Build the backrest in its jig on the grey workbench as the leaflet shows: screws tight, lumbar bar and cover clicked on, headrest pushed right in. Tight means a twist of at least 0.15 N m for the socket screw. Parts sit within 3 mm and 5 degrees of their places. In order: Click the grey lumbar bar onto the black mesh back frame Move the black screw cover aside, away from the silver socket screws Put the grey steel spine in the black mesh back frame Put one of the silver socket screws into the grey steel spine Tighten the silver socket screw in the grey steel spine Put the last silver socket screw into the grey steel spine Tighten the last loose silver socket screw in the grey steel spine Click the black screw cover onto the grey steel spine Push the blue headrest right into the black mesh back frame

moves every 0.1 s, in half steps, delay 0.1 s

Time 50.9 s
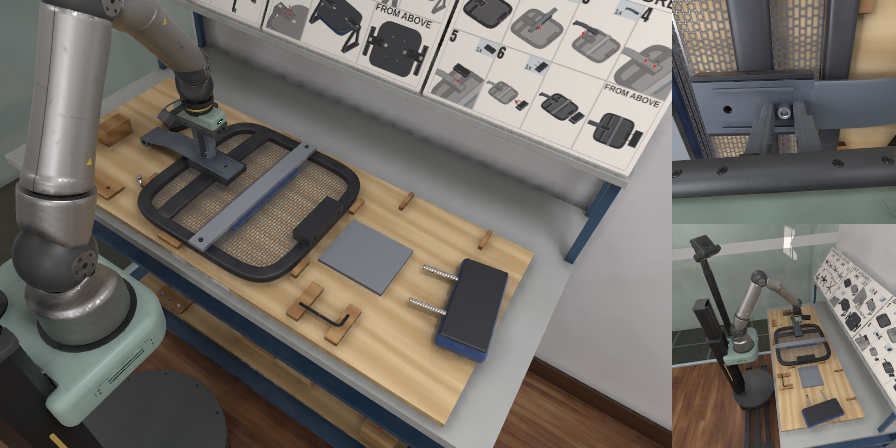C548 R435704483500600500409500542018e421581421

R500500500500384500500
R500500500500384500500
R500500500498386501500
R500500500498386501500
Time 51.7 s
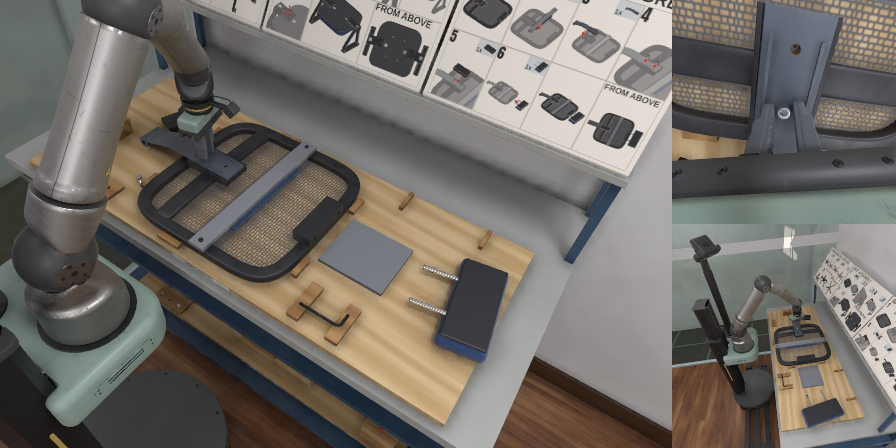C548 R435704483500600500488500401018e437584416

R500500500500386500500
R500502500501384502500
R500500500501384502500
R502500499500392500500
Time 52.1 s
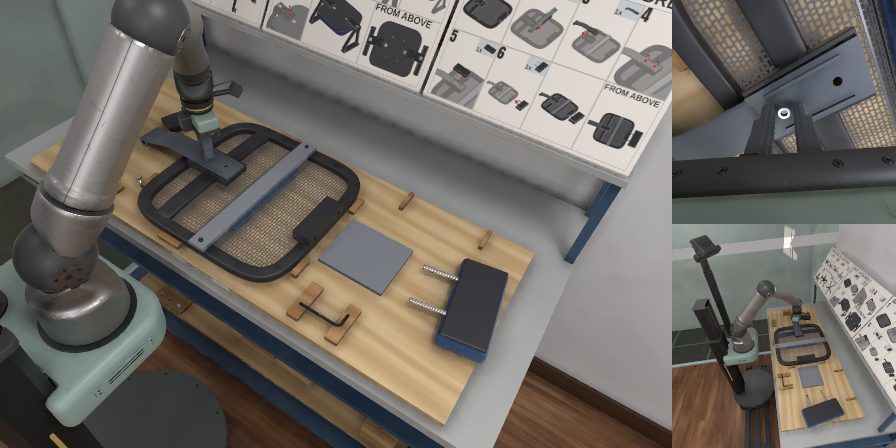C548 R435704483500600500569500428018e447588413

R500500500500424500500
R498502501500458500482
R500500500500482500500
hold
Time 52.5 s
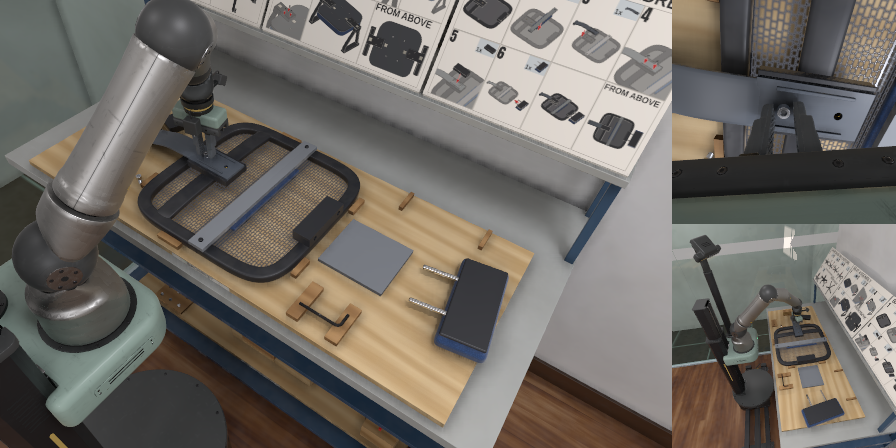C548 R435704483500600500595500469012e451591413

R500500500
R500500500500510500500
R500500500500550500500
R500500500500594500500
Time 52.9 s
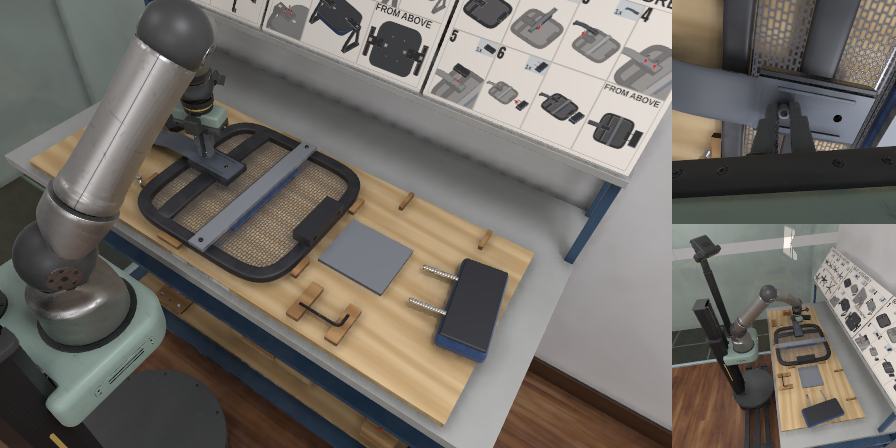C548 R435704483500600500595500468010e451591413

R500500500500614500500
R500500500500616500500
R500500500500618500500
R500500500499618498500
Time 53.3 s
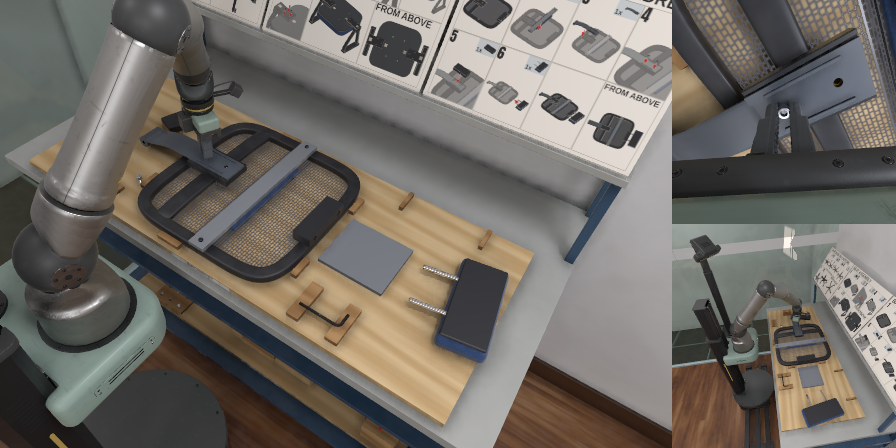C548 R435704483500600500544500410010e442586415

R500500500499616498500
R500500500500616500500
R500500500500618500500
R500500500499618498500
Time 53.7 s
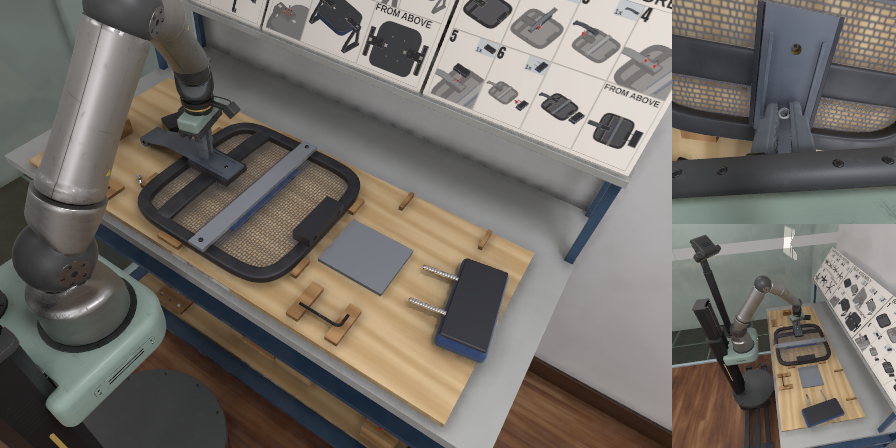C548 R435704483500600500457500410010e434583417

R500500500499618498500
R500500500500616500500
R500500500500616500500
R500500500500618500500
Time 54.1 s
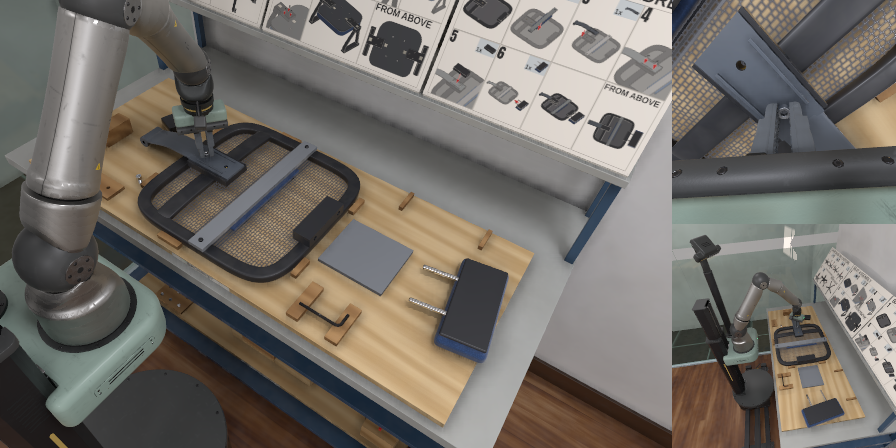C548 R435704483500600500403500478010e426582419

R500500500500618500500
R500500500500616500500
R500500500500616500500
R500500500500618500500
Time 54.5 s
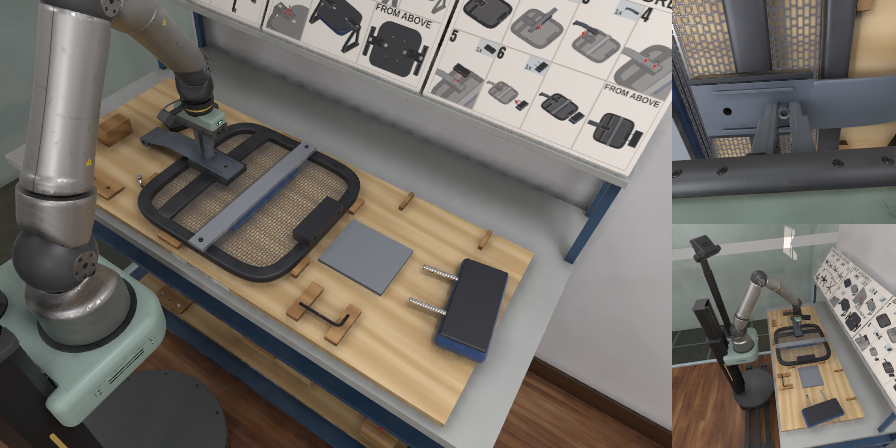C548 R435704483500600500422500562010e419581421

R500500500500618500500
R500500500500616500500
R500500500500616500500
R500500500500618500500
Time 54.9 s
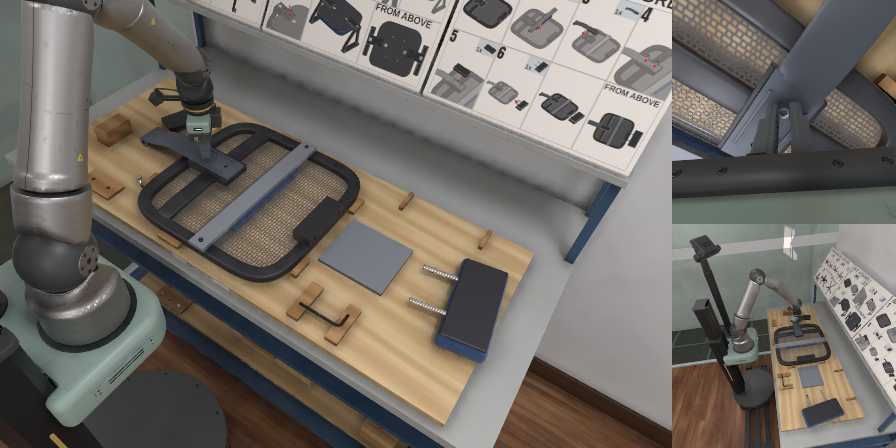C548 R435704483500600500500500600010e412581423

R500500500500618500500
R500500500498616501500
R500500500498616501500
R500500500499618498500
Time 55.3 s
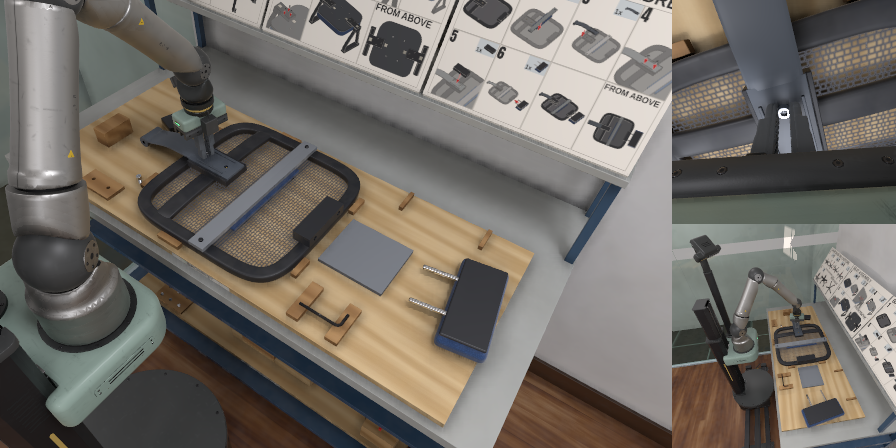C548 R435704483500600500578500562010e405582426

R500500500499618498500
R500500500500608500500e473506510
R500500500500566500500
R500500500500524500500
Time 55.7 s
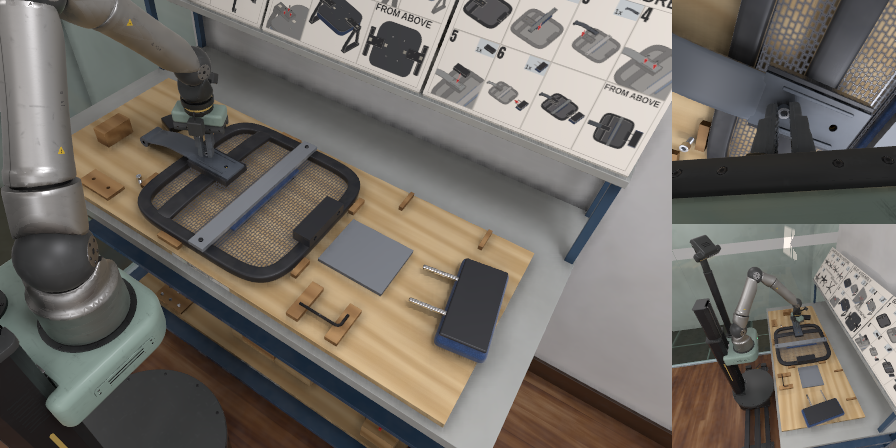C548 R435704483500600500598500481010e398584428

hold
hold
R500500500500450500515
R500498500500402500508
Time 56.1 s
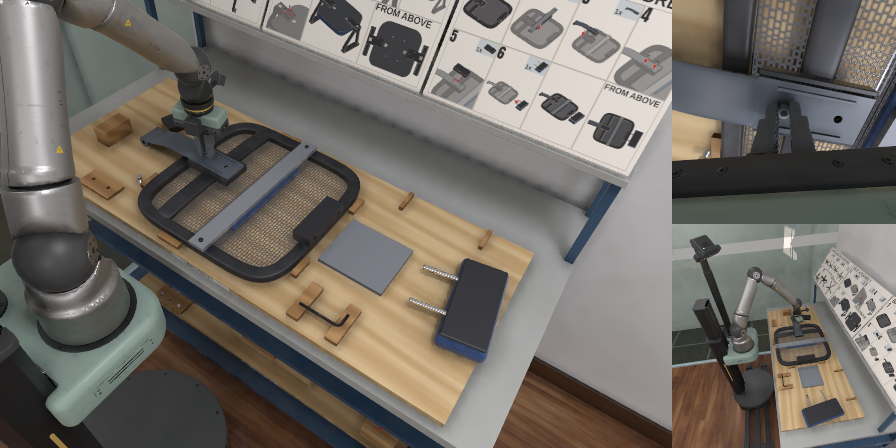C548 R435704483500600500597500475010e398583428

R500498500500386500500
R500498500500384500500
R500500500500384500500
R500500500500384500500
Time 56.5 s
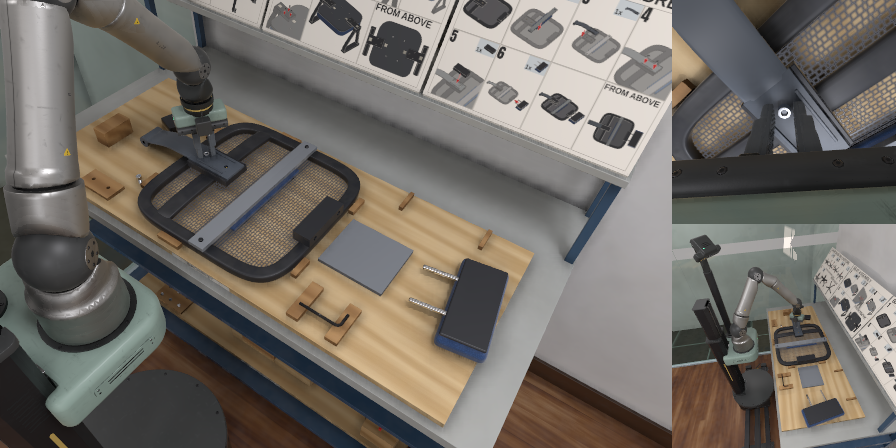C548 R435704483500600500587500548018e404582426

R500500500500384500500
R500500500500384500500
R500500500500386500500
R500500500498386501500
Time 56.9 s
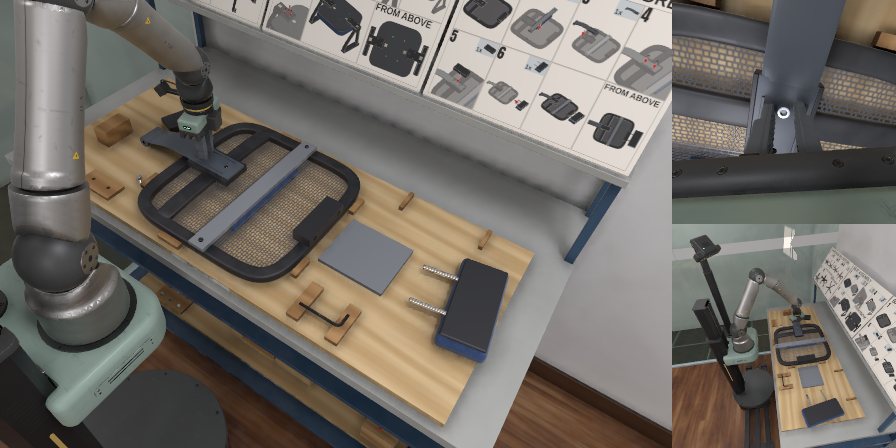C548 R435704483500600500518500598018e410581424

R500500500498384501500
R500500500501384502500
R502500499501384502500
R502500499500386500500
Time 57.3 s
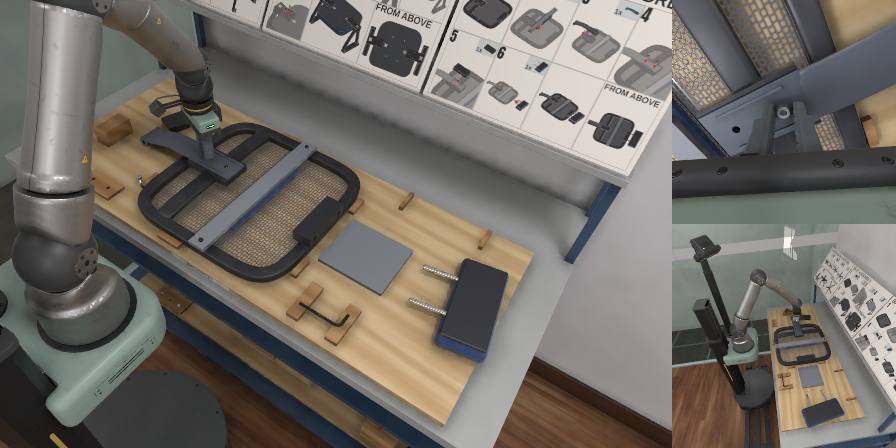C548 R435704483500600500435500576018e417581422

R500500500500386500500
R500500500500384500500
R500500500500384500500
R498500501500384500500
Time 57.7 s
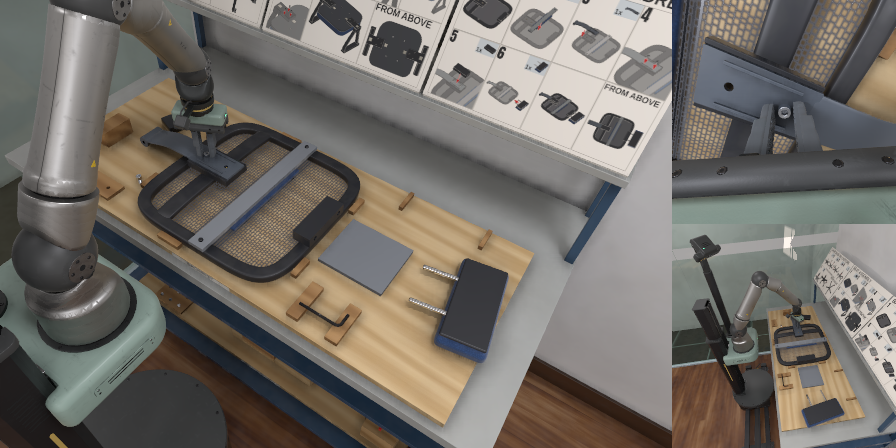C548 R435704483500600500400500499018e424581420

R500500500500386500500
R500500500500386500500
R500500500500384500500
R500500500500384500500
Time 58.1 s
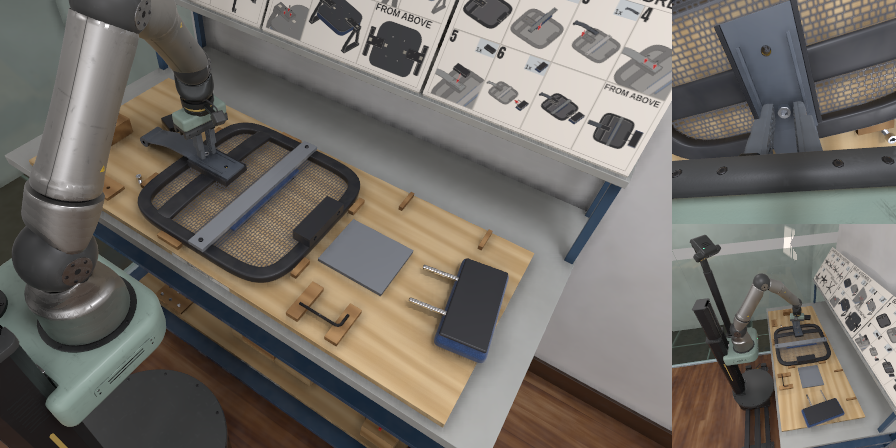C548 R435704483500600500446500416018e433583417

R500502500500384500500e545514488
R500502500500384500500
R502500499500386500500
R500500500500386500500
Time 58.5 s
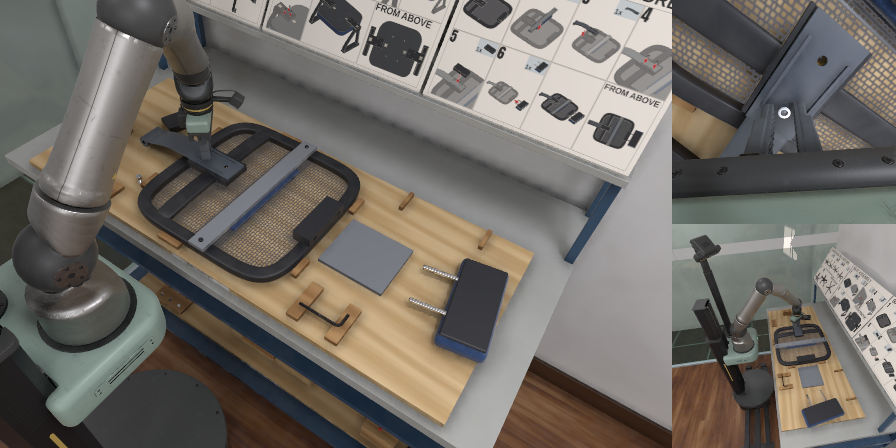C548 R435704483500600500521500402018e440585415

R500500500500384500500
R500500500501390502500
R500502500500422500500
R500502500500458500482
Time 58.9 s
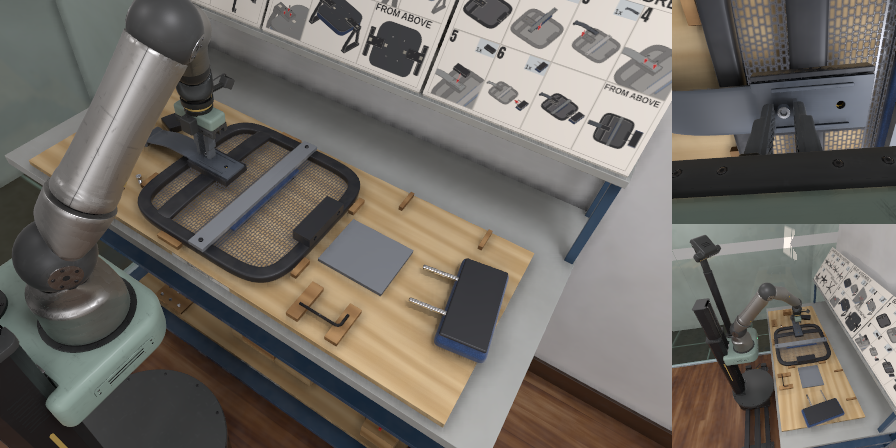C548 R435704483500600500588500453018e449589413

R498502501500484500500
hold
hold
R500500500500508500500
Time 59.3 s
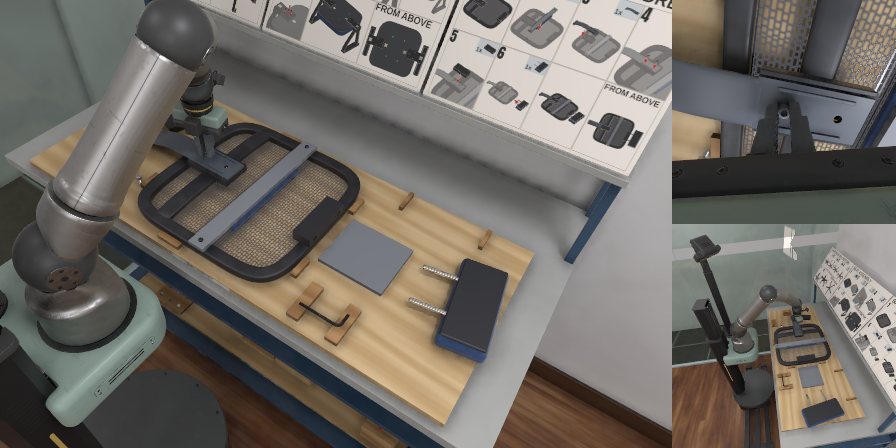C548 R435704483500600500596500471010e451591413

R500500500498548501500
R500500500500590500500
R500502500500608500500
R500502500500612500500
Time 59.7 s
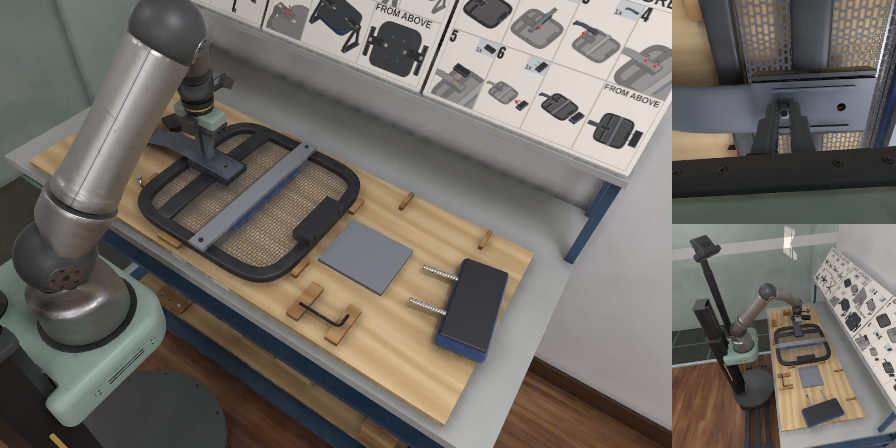C548 R435704483500600500579500439010e447589414

R500502500500612500500
R500502500499610498500
R500500500499612498500
R500500500500612500500
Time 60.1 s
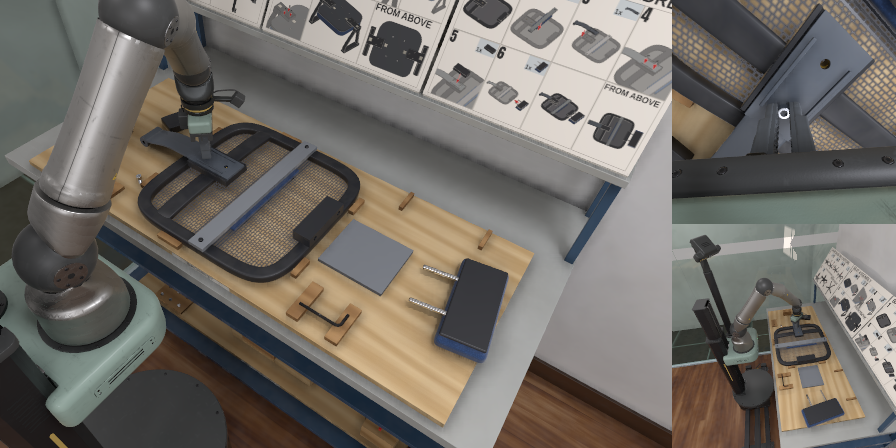C548 R435704483500600500506500400010e438585416

R500500500500612500500
R500500500500610500500
R500500500500610500500
R500500500500612500500
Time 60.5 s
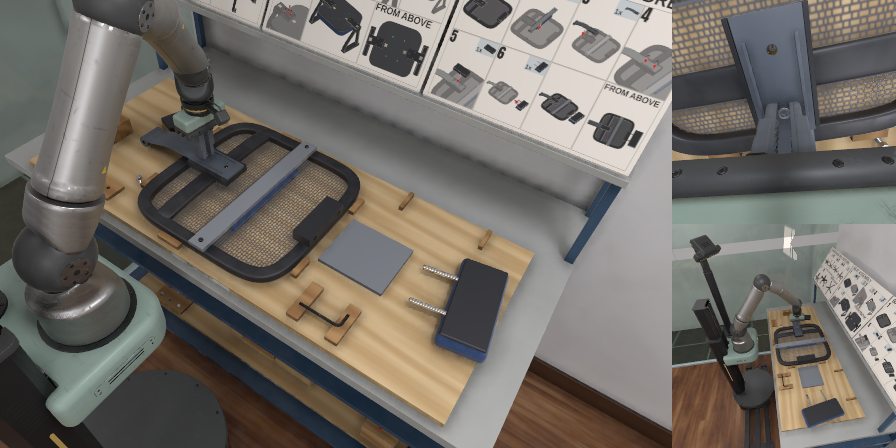C548 R435704483500600500429500430010e430583418

R500500500500612500500
R500500500500612500500
R500500500500612500500
R500500500498612501500
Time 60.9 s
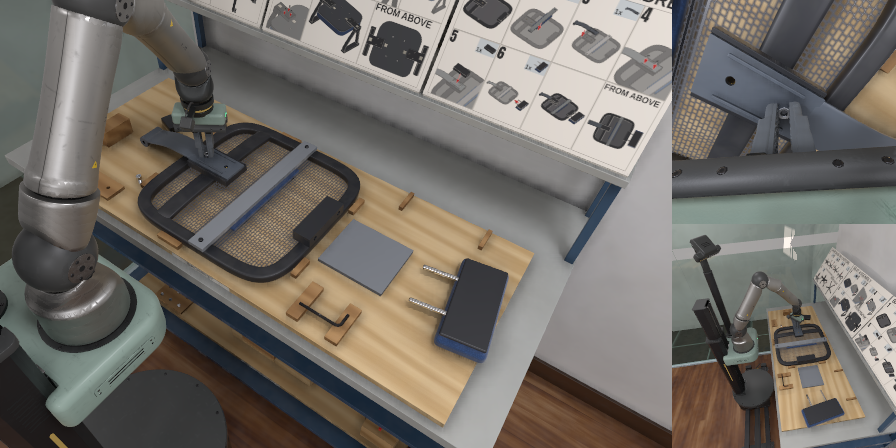C548 R435704483500600500400500508010e423581420

R500500500498612501500
R500500500500612500500
R500500500499610498500
R500500500499610498500
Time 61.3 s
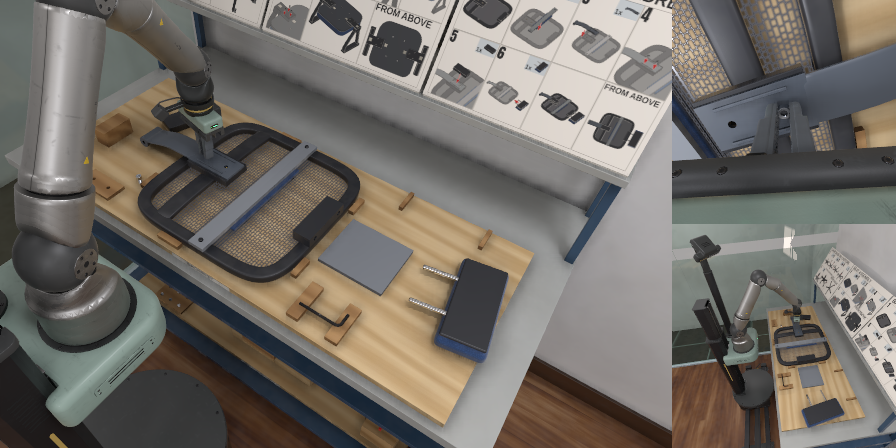C548 R435704483500600500441500581010e417581422

R500500500500612500500
R500500500500612500500
R500500500500612500500
R500500500500612500500
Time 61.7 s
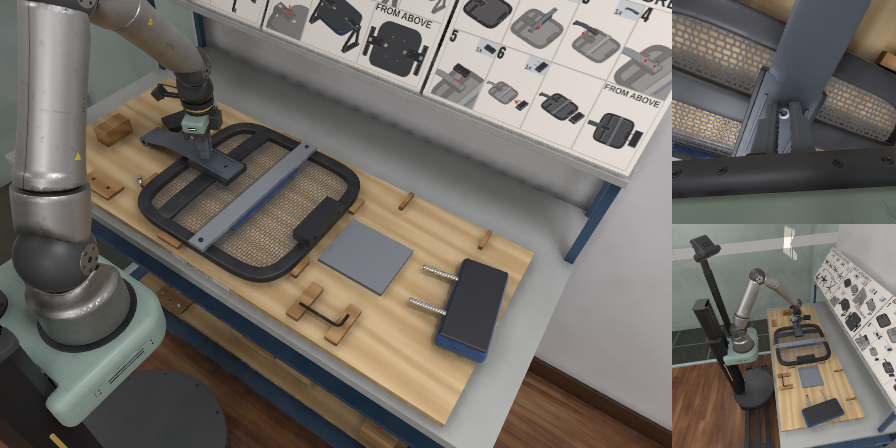C548 R435704483500600500532500595010e408582425

R500500500499612498500
R500500500499610498500
R500500500500610500500
R500500500500604500500
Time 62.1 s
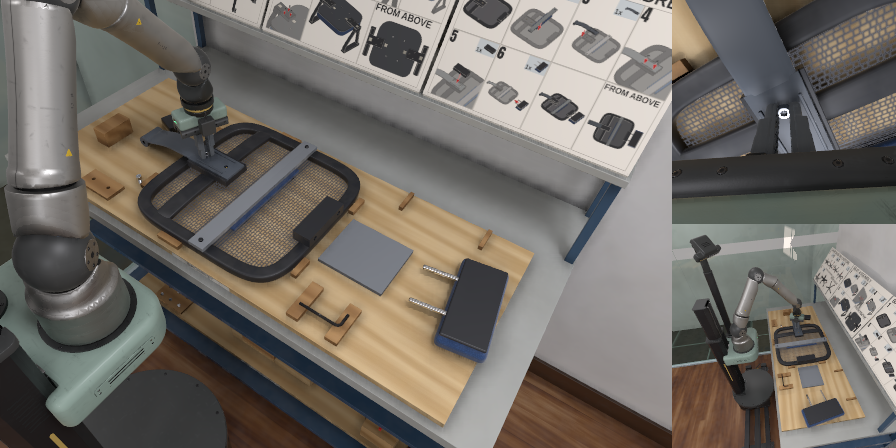C548 R435704483500600500588500548010e403582426

R500500500500566500500
hold
hold
hold
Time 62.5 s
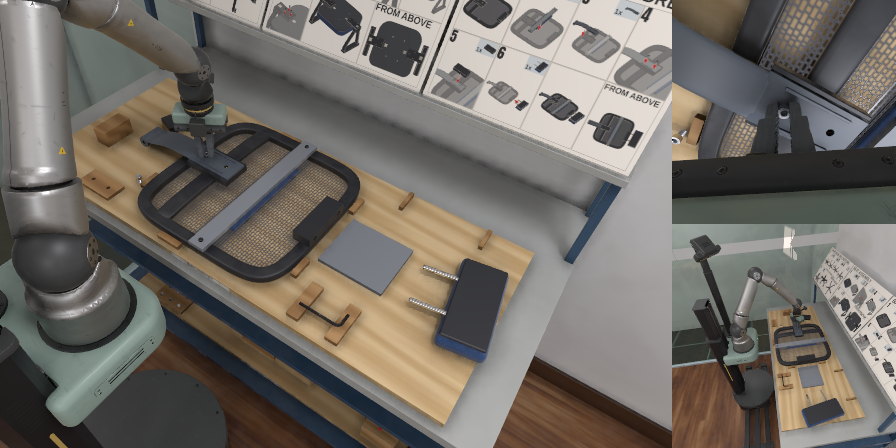C548 R435704483500600500600500500010e399583428

R500500500500548500500
R500502500500592500500
R500502500500592500500e448518519
R499502498499576498500e431528526
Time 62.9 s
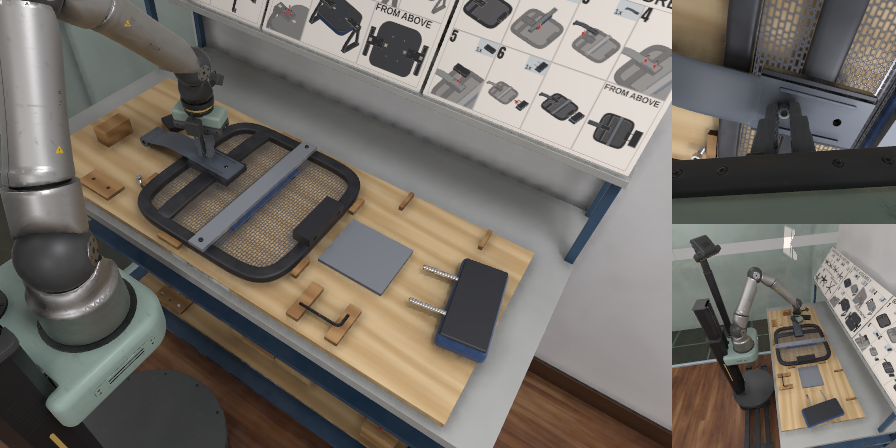C548 R435704483500600500594500467011e396584429

R501504497497570499500e402552539
R500502500500550500500e408556538
R501502502499522498500
hold
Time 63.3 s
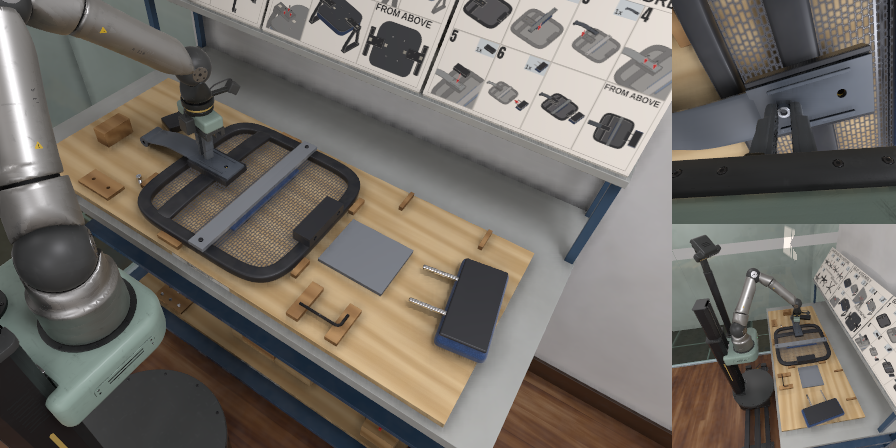C548 R435704483499600500567500426012e379593436

hold
R501502502502500499515
R501502502502500499506
hold
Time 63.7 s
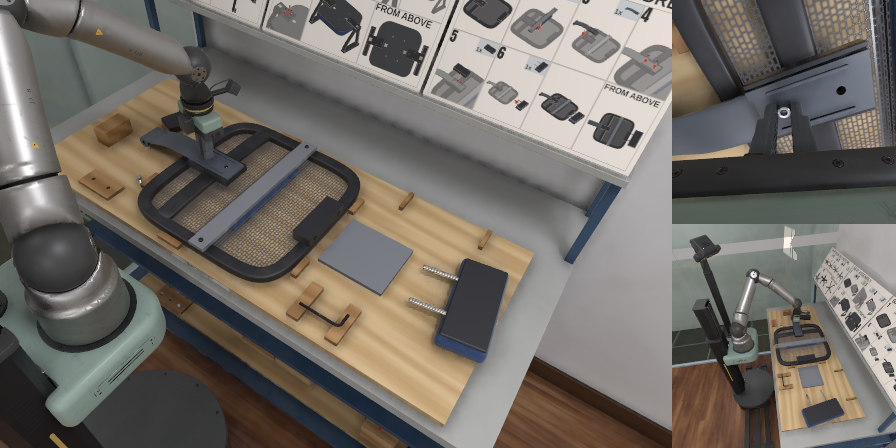C548 R435704483500600500565500424026e377594436

hold
hold
R500498500e491508504
R499492498500498500510e483510504
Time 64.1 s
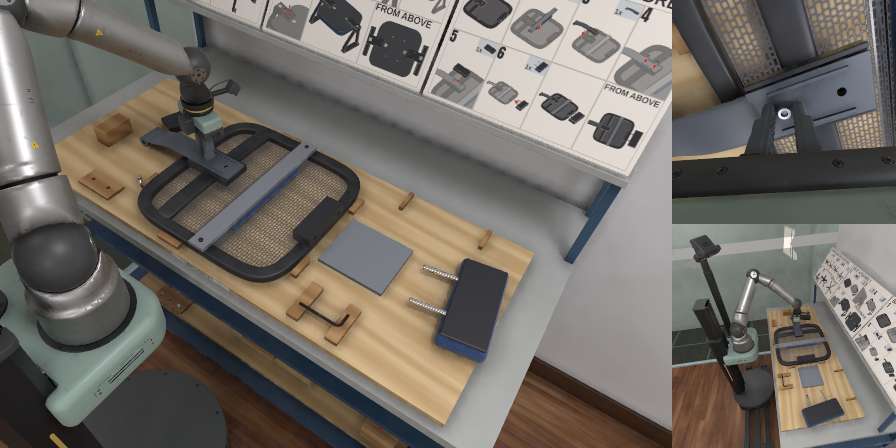C548 R435704483500600500565500424018e377594436

R499476498500492500500e480504494
R496462498500480500500e483494485
R485474495500446500500e497480476
R476494492500414500500
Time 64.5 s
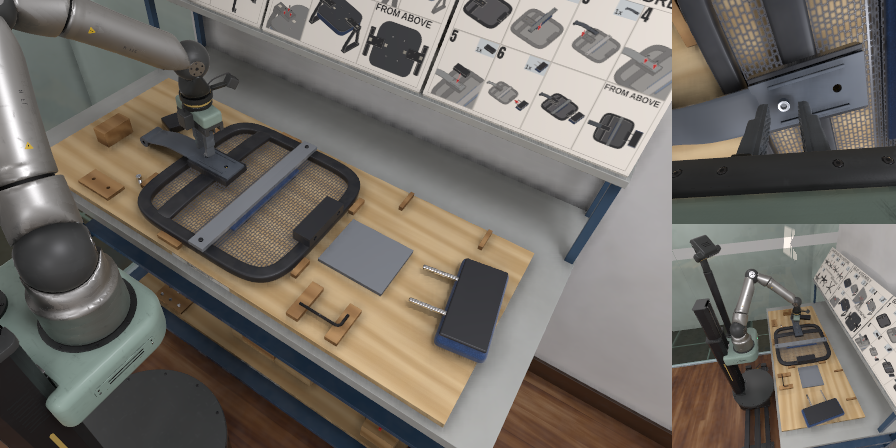C548 R435700483500600500571500429028e373595435

R473502491500400500500
R473502491500398500500e534464468
R473502491500398500500e537466469
R472502490500396500500
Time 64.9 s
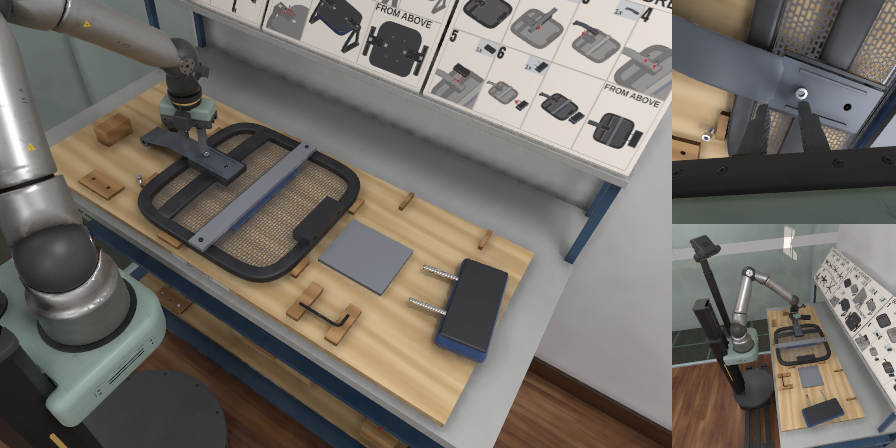C548 R429699481500600500600500493028e378587428

R472502490500396500500
R471502492500398500500
R471502492500398500500
R473502491498396501500
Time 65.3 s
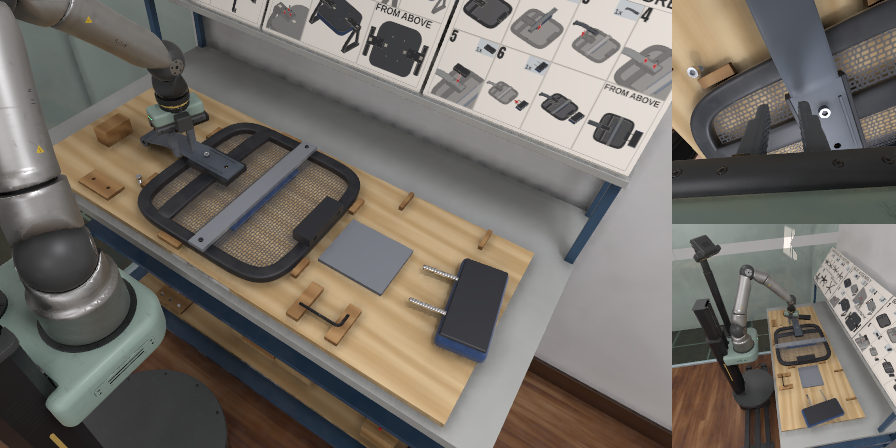C548 R423699479500600500575500566028e384581422

R473502491498398501500
R473504491500398500500
R472504490500396500500
R473502491500398500500
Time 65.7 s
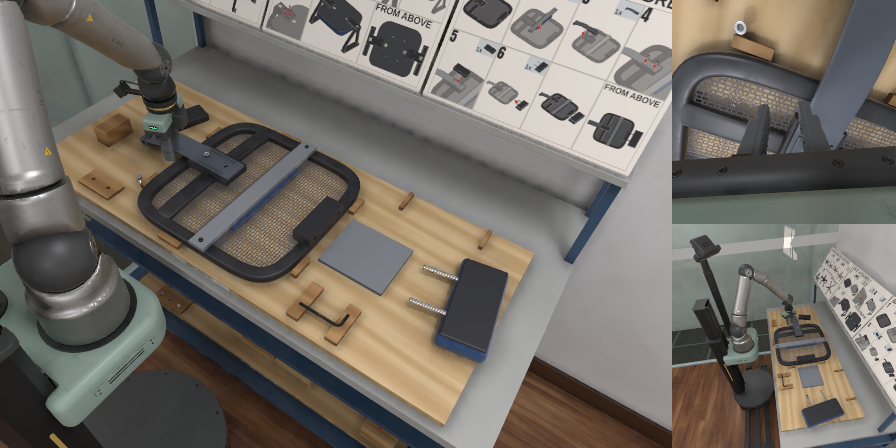C548 R416700477500600500506500600028e390578418

R473502491500398500500
R472502490498396501500
R472502490498396501500
R473502491501398502500
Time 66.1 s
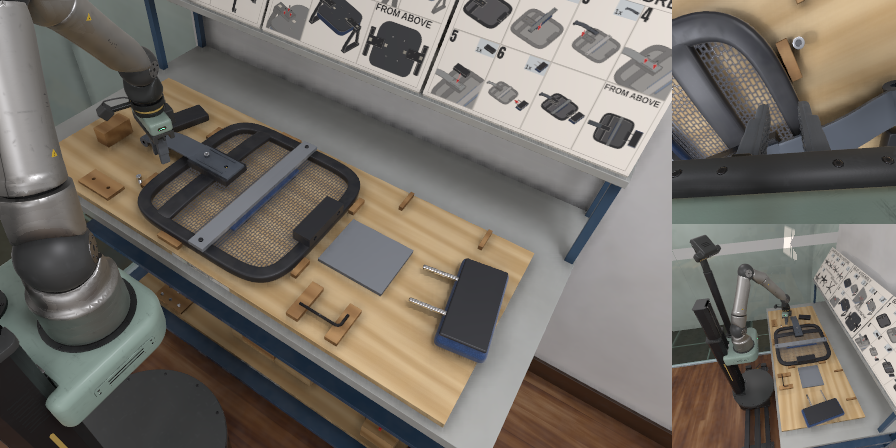C548 R410701475500600500433500574028e394576415

R473502491501398502500e507496493
R473502491500398500500
R470504491500396500500
R473504491500398500500
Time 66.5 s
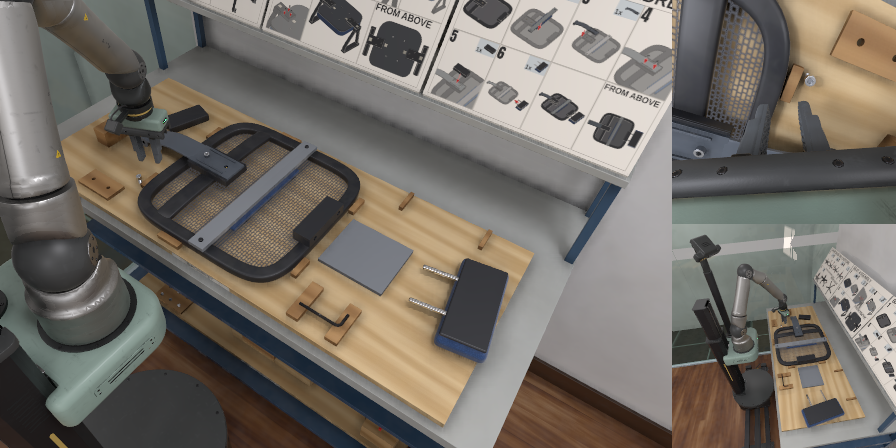C548 R404701473500600500400500505028e396575413

R473502491500398500500
R473502491500402500500
R480502494500422500500
R485502495500446500500
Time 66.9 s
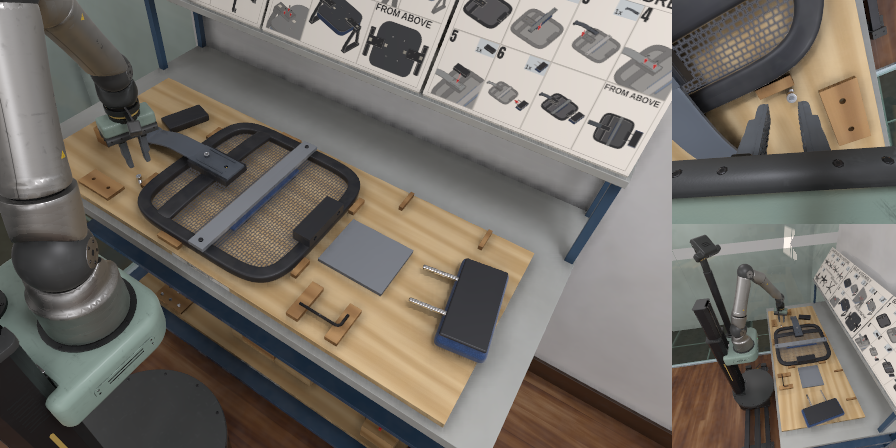C548 R398702471500600500425500433028e399574412

R493500497500472500500
hold
hold
R500502500500498500500
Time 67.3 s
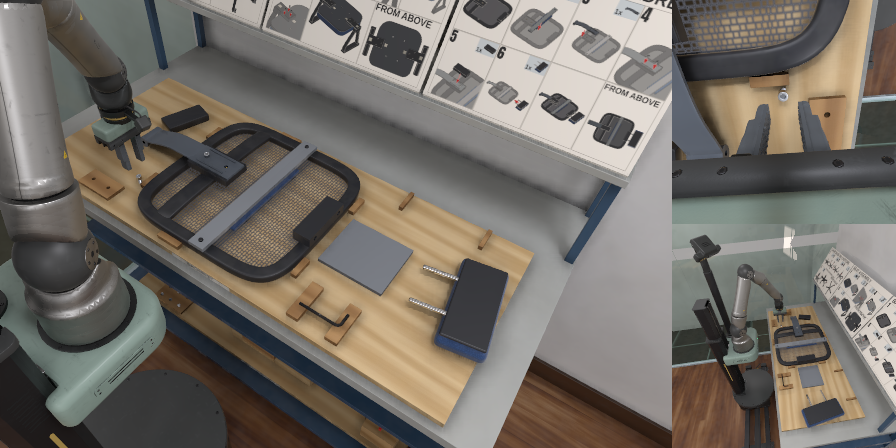C548 R396702471500600500445500417028e400574412

R500510500500484500500
R501518502500468500500
R501526502500456500500
R498530501500454500500
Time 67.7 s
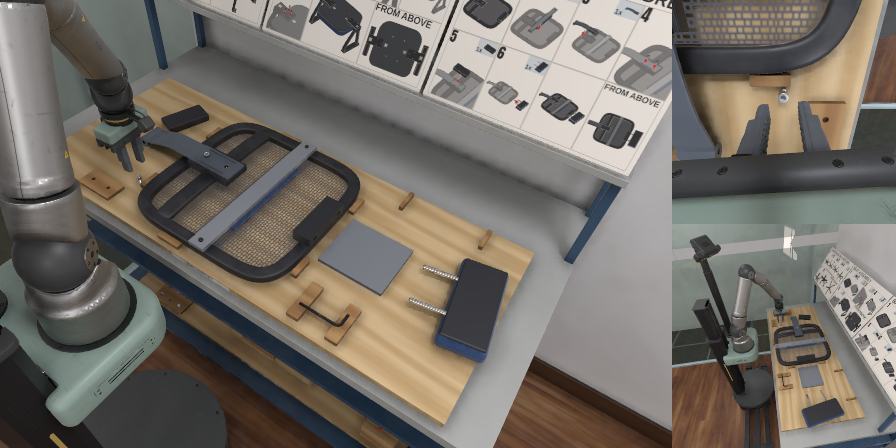C548 R396705471500600500460500408028e401576415

R500532500500468500500
R500534500500484500500
R500526500
R500516500500500500472
